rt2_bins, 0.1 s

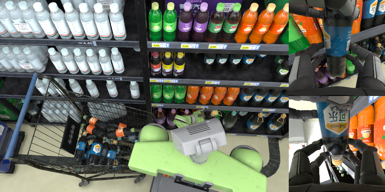R 495 -86 850, 52 -77 -37, 83 55 4, 54, tips 19 -37 146, 18 33 146, -18 19 145, -18 -21 146. L 471 -63 753, 98 -6 -17, -9 -97 -22, 56, tips 18 36 146, 18 -36 146, -18 -36 146, -18 36 146. Base. Camera -250 86 2432, 43 17 -88, 27 -96 -5

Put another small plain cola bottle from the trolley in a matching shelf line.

0 128 128 129 128 128 128 175 128 128 128 128 128 128 128 128 128 128 128 128 128 128 128 128 128 128 173 128 128 128 128 128 128 128 128 128 128 128 128 128 128 128
